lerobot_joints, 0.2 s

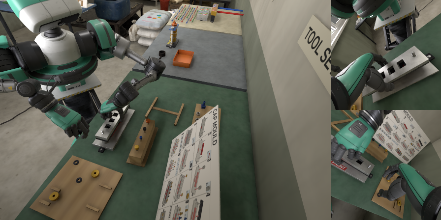R joints 133 56 -119 132 79 -51 43, 426 -89 140, 1 -3 -100, 80 61 -1, 39, tips 15 20 124, 24 73 125, 6 73 125, -10 40 66, -22 39 60. L joints 65 38 -57 107 105 -100 -76, 366 77 69, 1 0 -100, 79 61 0, 64, tips 15 -7 125, 23 -85 126, 6 -86 126, -10 -40 64, -22 -39 57. Torso joints 232. Base. Camera 968 -104 702, -56 46 -70, 60 80 4
{"right_j1.pos": 132.8, "right_j2.pos": 56.2, "right_j3.pos": -118.6, "right_j4.pos": 131.7, "right_j5.pos": 79.2, "right_j6.pos": -50.6, "right_j7.pos": 42.8, "right_grip.pos": 40, "right_thumb_x.pos": 14.6, "right_thumb_y.pos": 19.9, "right_thumb_z.pos": 124.4, "right_index_x.pos": 24.3, "right_index_y.pos": 73.5, "right_index_z.pos": 125.4, "right_middle_x.pos": 6.0, "right_middle_y.pos": 73.3, "right_middle_z.pos": 125.4, "right_ring_x.pos": -10.0, "right_ring_y.pos": 40.5, "right_ring_z.pos": 66.2, "right_little_x.pos": -21.5, "right_little_y.pos": 38.9, "right_little_z.pos": 59.6, "left_j1.pos": 64.9, "left_j2.pos": 38.5, "left_j3.pos": -56.9, "left_j4.pos": 106.8, "left_j5.pos": 105.3, "left_j6.pos": -99.9, "left_j7.pos": -75.7, "left_grip.pos": 66, "left_thumb_x.pos": 15.0, "left_thumb_y.pos": -7.3, "left_thumb_z.pos": 124.6, "left_index_x.pos": 23.4, "left_index_y.pos": -85.4, "left_index_z.pos": 125.9, "left_middle_x.pos": 6.2, "left_middle_y.pos": -86.3, "left_middle_z.pos": 125.9, "left_ring_x.pos": -10.1, "left_ring_y.pos": -39.7, "left_ring_z.pos": 64.4, "left_little_x.pos": -21.6, "left_little_y.pos": -39.2, "left_little_z.pos": 57.1, "t1.pos": 232.4, "forward.pos": 0.0, "left.pos": 0.0, "turn_left.pos": 0.0}

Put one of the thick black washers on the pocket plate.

{"right_j1.pos": 132.8, "right_j2.pos": 56.2, "right_j3.pos": -118.6, "right_j4.pos": 131.7, "right_j5.pos": 79.2, "right_j6.pos": -50.6, "right_j7.pos": 42.8, "right_grip.pos": 41, "right_thumb_x.pos": 14.7, "right_thumb_y.pos": 19.6, "right_thumb_z.pos": 124.4, "right_index_x.pos": 24.2, "right_index_y.pos": 73.5, "right_index_z.pos": 125.4, "right_middle_x.pos": 6.0, "right_middle_y.pos": 73.7, "right_middle_z.pos": 125.4, "right_ring_x.pos": -10.1, "right_ring_y.pos": 40.5, "right_ring_z.pos": 65.5, "right_little_x.pos": -20.9, "right_little_y.pos": 39.0, "right_little_z.pos": 58.9, "left_j1.pos": 65.1, "left_j2.pos": 38.4, "left_j3.pos": -56.8, "left_j4.pos": 106.8, "left_j5.pos": 105.5, "left_j6.pos": -100.0, "left_j7.pos": -75.5, "left_grip.pos": 65, "left_thumb_x.pos": 15.0, "left_thumb_y.pos": -8.3, "left_thumb_z.pos": 124.6, "left_index_x.pos": 24.2, "left_index_y.pos": -86.0, "left_index_z.pos": 125.9, "left_middle_x.pos": 6.1, "left_middle_y.pos": -86.1, "left_middle_z.pos": 125.9, "left_ring_x.pos": -10.2, "left_ring_y.pos": -40.1, "left_ring_z.pos": 65.4, "left_little_x.pos": -21.4, "left_little_y.pos": -39.2, "left_little_z.pos": 58.3, "t1.pos": 232.4, "forward.pos": 0.0, "left.pos": -0.1, "turn_left.pos": 0.0}
